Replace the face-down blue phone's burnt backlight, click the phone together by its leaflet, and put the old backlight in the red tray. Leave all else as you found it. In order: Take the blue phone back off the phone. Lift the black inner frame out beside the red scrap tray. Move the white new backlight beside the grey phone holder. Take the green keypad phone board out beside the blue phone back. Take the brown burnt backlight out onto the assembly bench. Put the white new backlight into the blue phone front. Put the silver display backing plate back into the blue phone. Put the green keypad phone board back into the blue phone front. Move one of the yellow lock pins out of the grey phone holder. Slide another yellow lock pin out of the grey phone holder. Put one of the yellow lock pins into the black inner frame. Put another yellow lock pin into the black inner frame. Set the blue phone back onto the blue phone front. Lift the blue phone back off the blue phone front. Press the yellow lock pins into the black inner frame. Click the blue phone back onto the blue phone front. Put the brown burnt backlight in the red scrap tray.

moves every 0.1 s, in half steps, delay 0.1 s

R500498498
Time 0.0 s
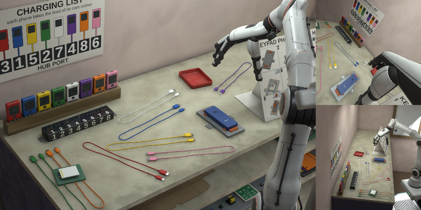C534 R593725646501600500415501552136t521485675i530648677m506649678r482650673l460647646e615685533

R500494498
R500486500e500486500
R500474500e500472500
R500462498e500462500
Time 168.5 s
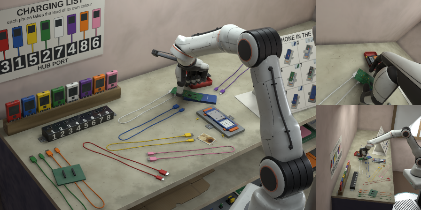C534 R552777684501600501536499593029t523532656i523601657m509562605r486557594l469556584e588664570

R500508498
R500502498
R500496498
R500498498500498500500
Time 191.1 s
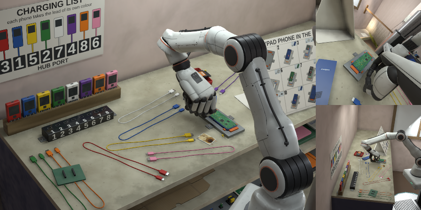C534 R564777644502600498580498441000t525556655i527577656m509564592r486560582l469559574e581673578

R495496492502462500500
R495496492500464500500
R497496492500464500500
R497496492500462500500
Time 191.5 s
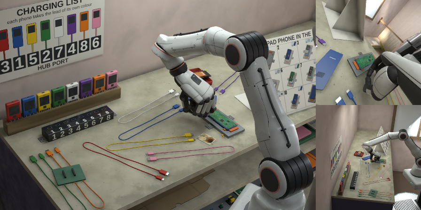C534 R563776642502600499594498465000t525556655i527577656m509564592r486560582l469559574e581668572

R497496492502464500500
R496498494502464500500
R498498494500464500500
R498498494500464500500
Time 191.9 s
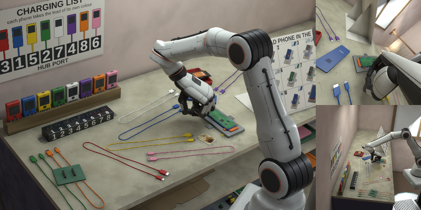C534 R562776641502600500600498494000t525556655i527577656m509564592r486560582l469559574e582664566

R498496494500464500500
R498496494500464500500
R496498494500464500500
R496498494500464498500
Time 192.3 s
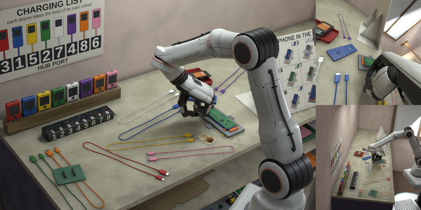C534 R561776641502600499598498522000t525556655i527577656m509564592r486560582l469559574e584659559

R498498494500464498500
R498498494498464500500
R498498494498464500500
R498498494500464498500
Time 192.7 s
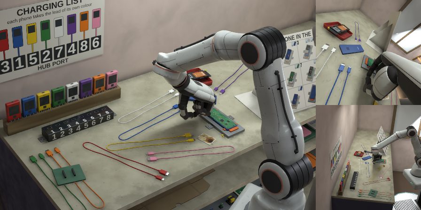C534 R560776639503600499587498548000t525556655i527577656m509564592r486560582l469559574e587656554

R498498494500464500500
R498498496500464500500
R498498498500464500500
R498500496498464500500
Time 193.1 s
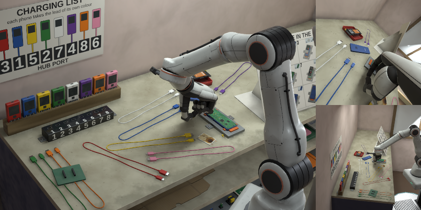C534 R559776639505600499570497571000t525556655i527577656m509564592r486560582l469559574e591653549

R500498496498464498500
R500498496500464498500
R498500496500464500500
R498500496498464500500
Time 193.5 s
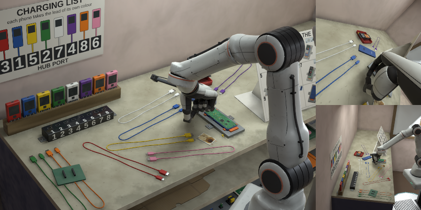C534 R558776638507600499548498588000t525556655i527577656m509564592r486560582l469559574e596650544

R498500498500464498500
R498502498500464496500
R498504496500464496500
R498504498500464498500
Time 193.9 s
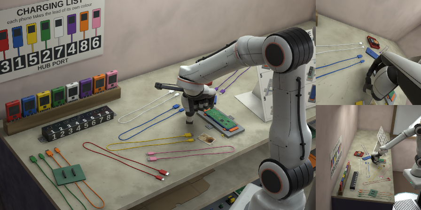C534 R558777638510599500521498598000t525556655i527577656m509564592r486560582l469559574e600649541

R500506498500464498500
R500506498502466498500
R500510498502470498500
R500514498500482498500
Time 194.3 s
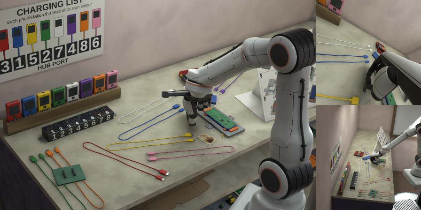C534 R557778637513599503493498600000t525556655i527577656m509564592r486560582l469559574e603648539

R500518498
R500512500
hold
hold
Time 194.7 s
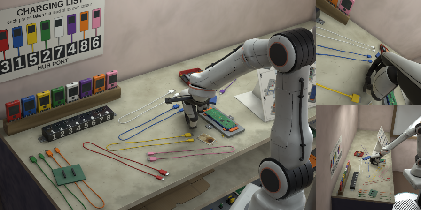C534 R557781637514599504485498599000t525556654i527577656m509564592r486560582l469559574e602648540

Rt500502499
Rt500501500i500499500
Rt500499500i500501500
Rt500499500i500502500
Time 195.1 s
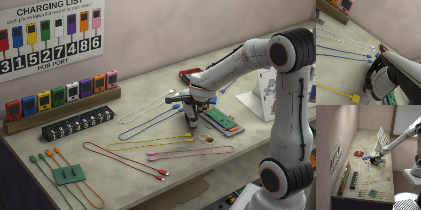C534 R557781637514599504485498599000t525555655i527577656m509564591r486560582l469559574e602648540

Rt500498500i500503500
Rt500497500i499503500
Rt500493500i499507501m500499502r500499502l500499502
Rt500491501i499509501m500499507r500500504l501497504
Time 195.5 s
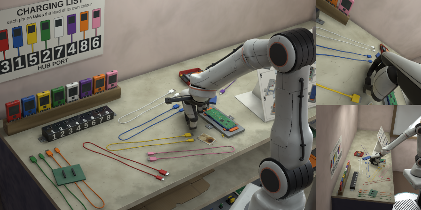C534 R557782637514599504485498599000t525553654i526579655m509564592r486560582l469559574e602648540

Rt500492501i499509502m500497506r500499505l501497505
Rt499494501i498507502m499500508r500500505l501497504
Rm499500507r500501505l501499504
Rm500501505r500500503
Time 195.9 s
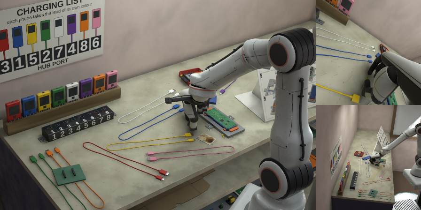C534 R557781637514599504485498599009t524544655i525588656m509562601r486559588l470554580e602648540

Rt500501500i500501501m500500504r500498505l500501504
Rt500505499i500499500m500500501r500498503
Rt501507498i501497499m500500497r500500498l500501499
R502500500m500500495r500500496l501501496
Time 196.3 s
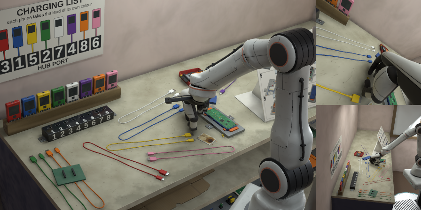C534 R557781637514599504485498599007t524546654i525588656m509561604r486557593l469555584e602648540

R502486498m500500495r500500496
R504472496500502500500t500501500m500500495r500500496l501501496
R506474496502514504500t500501500i500499500m500500496r500500496
R508484493502528506500t499497501i499500501m500500507r500500506l500499505
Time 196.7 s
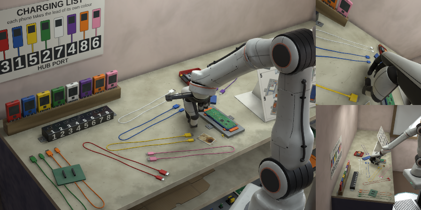C534 R558778637513599504487498599002t525551653i526586655m509562597r486557587l470557579e603648538

R508492493502534506500r500500504l500499503
R508494493502536504500t500497501r500500503l500500502
R509496491502536504500t500499501r500500502l500500502
R509496491502536506500
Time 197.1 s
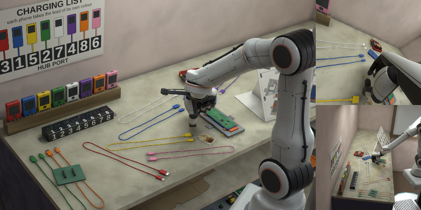C534 R559776636509600503514495599005t524548654i525586656m509561605r486557591l469556582e603648537

R509498491502536506500
R509498491502536506500
R509498489502536504500
R509496489502536504500
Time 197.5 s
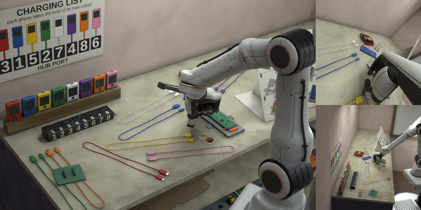C534 R561776634505600504541495591005t524547655i525586656m509561605r486557593l469555584e602648538

R509496491502536506500
R511498491502536506500
R509498491502536506500
R509498491502536506500
